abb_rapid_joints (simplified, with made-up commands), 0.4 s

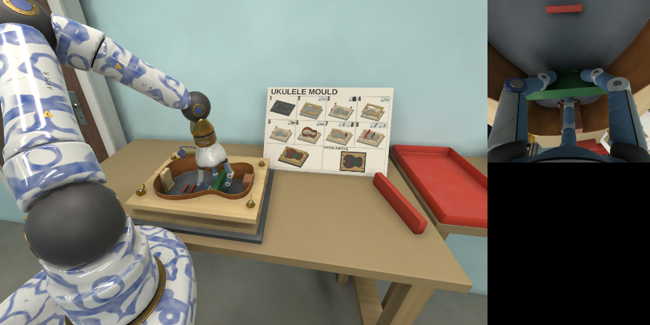R joints -53 43 -73 128 55 44 -23, 424 -68 47, 7 -12 -99, 84 -52 12, 35, tips 0 -31 147, 28 13 147, -13 8 147. Torso joints 500. Base. Camera -117 -280 463, 84 20 -51, 21 -98 -4
MoveAbsJ [-52.6,43.3,-72.6,128.3,54.8,44.3,-23.4], v10, fine, tool0;
g_MoveTo 35.3;
Set_thumb [0.0,-30.7,146.5];
Set_index [27.9,13.5,147.0];
Set_middle [-13.0,8.1,147.2];
Set_torso [500.3];
Set_base [0.0,0.0,0.0];

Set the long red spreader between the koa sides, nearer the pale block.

MoveAbsJ [-53.3,42.9,-73.4,128.3,54.0,44.7,-23.0], v20, fine, tool0;
g_MoveTo 48.7;
Set_thumb [0.0,-32.0,146.6];
Set_index [28.6,15.9,147.0];
Set_middle [-28.0,16.1,146.4];
